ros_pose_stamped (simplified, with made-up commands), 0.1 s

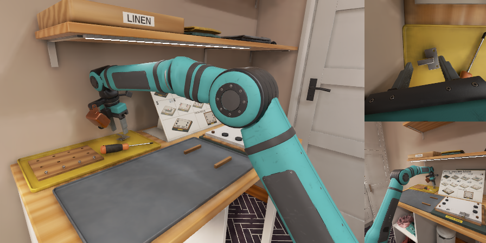R 783 530 50, 17 -15 -97, -67 -74 0, 60. Base. Camera -92 430 352, 94 -18 -30, -19 -98 1
pose: {position: {x: 0.7835, y: 0.5305, z: 0.0504}, orientation: {x: 0.927, y: -0.356, z: 0.109, w: 0.042}}
gripper: {position: 0.0597}
base: {forward: 0.0000, left: 0.0000, turn_left: 0.000}

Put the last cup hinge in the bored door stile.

pose: {position: {x: 0.7824, y: 0.5319, z: 0.0356}, orientation: {x: 0.922, y: -0.354, z: 0.146, w: 0.057}}
base: {forward: 0.0000, left: -0.0001, turn_left: 0.000}
